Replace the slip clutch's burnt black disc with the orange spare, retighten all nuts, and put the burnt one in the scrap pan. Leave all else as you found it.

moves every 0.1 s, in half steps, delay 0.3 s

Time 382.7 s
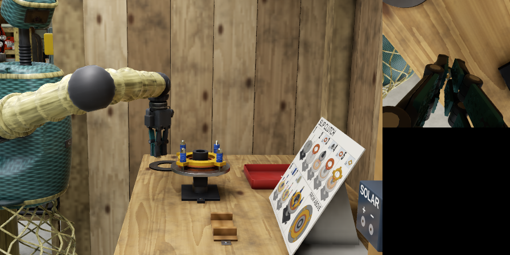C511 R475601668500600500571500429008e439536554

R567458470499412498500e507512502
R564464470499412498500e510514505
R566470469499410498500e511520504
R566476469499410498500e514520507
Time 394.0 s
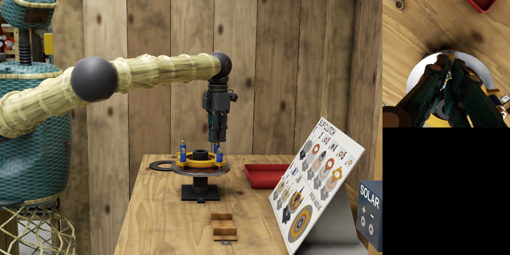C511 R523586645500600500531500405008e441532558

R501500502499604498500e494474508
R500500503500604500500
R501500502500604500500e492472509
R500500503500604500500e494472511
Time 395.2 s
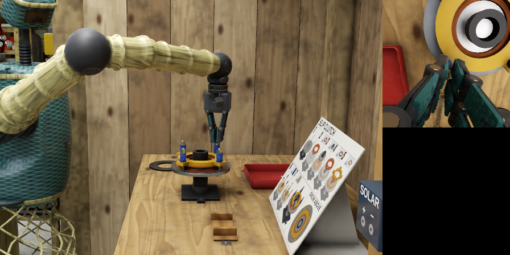C511 R523586645500600500405500532008e436515563

R500500500500494500500
R500500500500460500500e503512495
R500498500500420500500e506524489
R500500500500398500500e509532486
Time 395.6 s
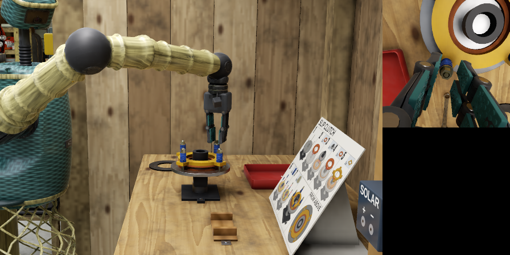C511 R523586645500600500407500537025e436515564

R500500500500394500500e511532488
R500500503500394500500e509530489
R498500501500394500500e508528491
R500500500500394500500e508530491
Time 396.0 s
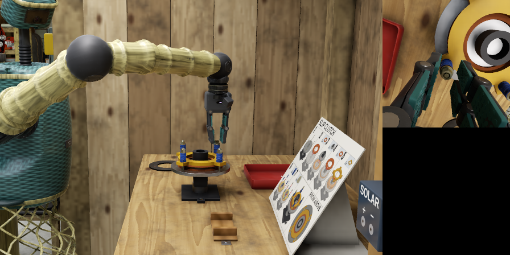C511 R523586645500600500402500478025e437519562

R500500500499394498500
R501500502500394500500e508526493
R498500501498394501500e510532494
R500500500500394500500
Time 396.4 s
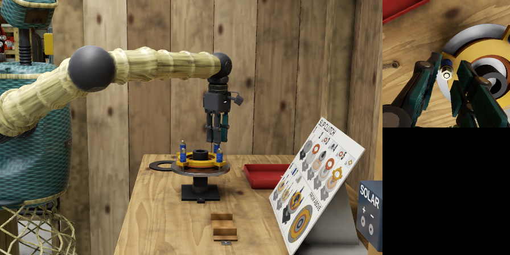C511 R523586645500600500446500416025e439525559

R500500500500394500500e506522495
R498498501500394500500
R500500503500394500500e507524496
R500500500499394498500
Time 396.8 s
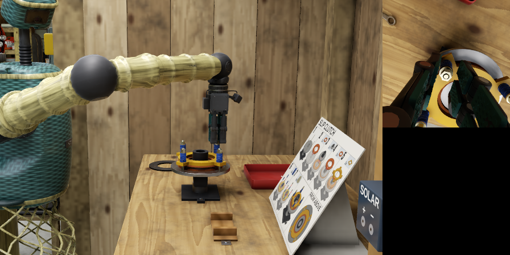C511 R523586645500600500523500403025e440531558

R500500500500394500500e507526496
R498500501500394500500
R501502502500394500500e506522498
R500500500500394500500e506522498
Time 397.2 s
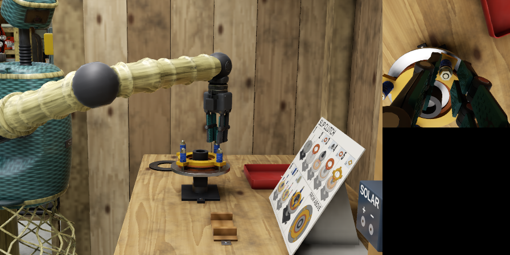C511 R523586645500600500585500448025e441535557

R500500500500394500500e506522498
R500498500499396498500e504516499
R498500501499398498500e504518499
R500500503500398500500
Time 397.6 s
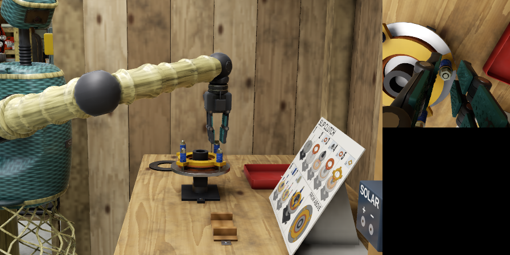C511 R523586645500600501597500525025e443540556

R501500502500396500500e506516500
R500500500500396500500e507522499
R498500501498398501500
R498500501500414500500e504510502
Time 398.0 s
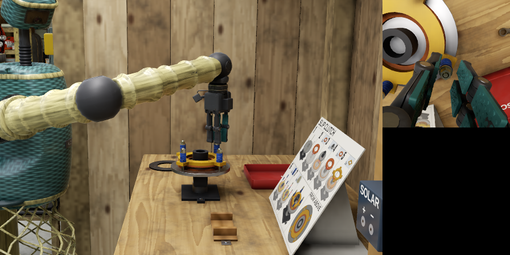C511 R523586645500600500552500585025e444543556

R498500501500452500500
R500500500
hold
hold
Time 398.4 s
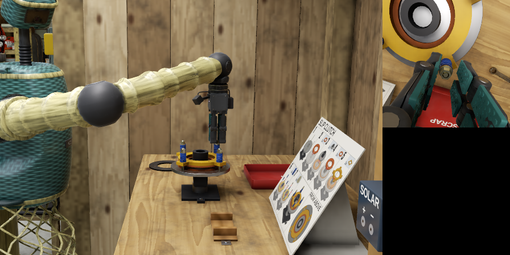C511 R523586645500600500488500599025e445547556

hold
R500500500500500500475
hold
hold
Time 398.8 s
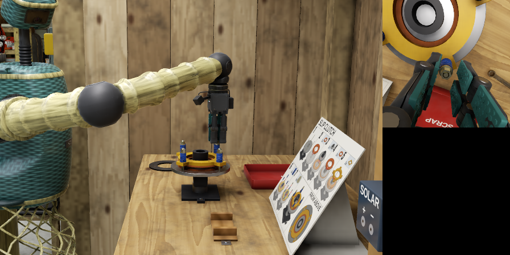C511 R523586645500600500485500599025e445547556

hold
R501498502500504500500
R501498502500536500500e500498500
R501498502500576500500
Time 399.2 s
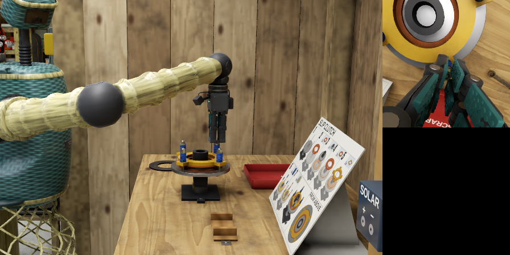C511 R523586645500600500485500599008e445547556

R501498502499598498500e496484501
R501498502499604498500e496486501
R501498502500604500500e496484501
R501498502500606500500e496482501
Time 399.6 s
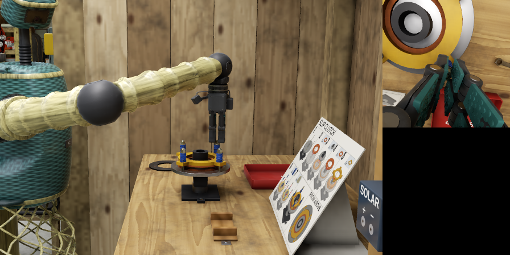C511 R523586645500600500522500598008e444546556

R501498502499606498500e496482501
R501498502499604498500
R501498502500604500500e494480502
R501498502499604498500e496486501
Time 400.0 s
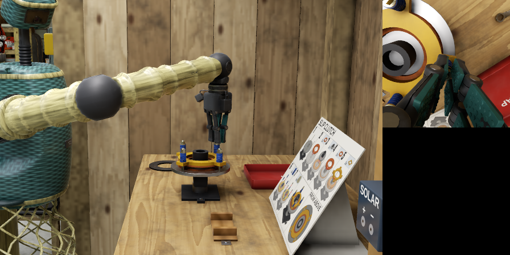C511 R523586645500600500584500554008e443543556

R501498502499606498500
R501498502500604500500e494478502
R501498502499604498500
R501498502499604498500e493476504
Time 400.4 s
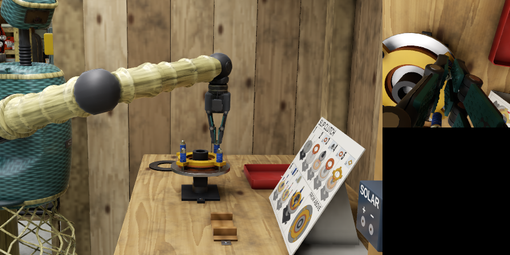C511 R523586645500600500598500480008e443539556

R501498502500606500500e494482502
R501498502500604500500
R501498502499604498500e494476505
R501498502499604498500
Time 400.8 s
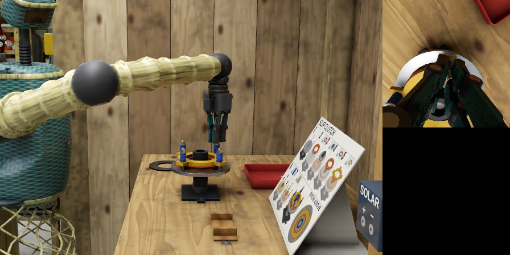C511 R523586645500600500555500417008e441534557

R501498502500604500500e494478505
R501500502500604500500
R501500502499604498500e494474508
R500500503499604498500
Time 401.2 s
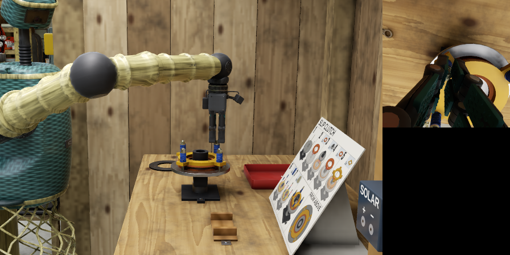C511 R523586645500600500481500402008e440529558

R500500503500604500500e492474509
R501500502500604500500e494478508
R501500502500606500500
R500500503500608500500e492468512
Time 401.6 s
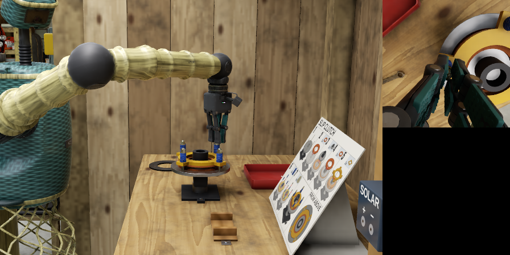C511 R523586645500600500418500443008e438523560

R500500503499590498500
R500500503499558498500e497482508
R500500503500530500517
hold
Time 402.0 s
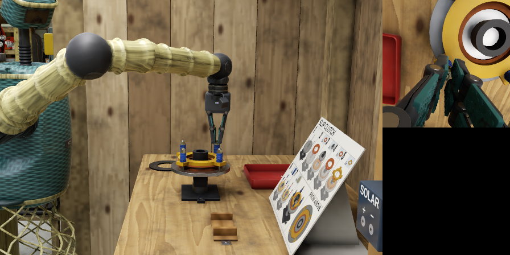C511 R523587645500600500402500518008e437518562

hold
R500498500
R500498500500476500500
R500498500500434500500e506522492
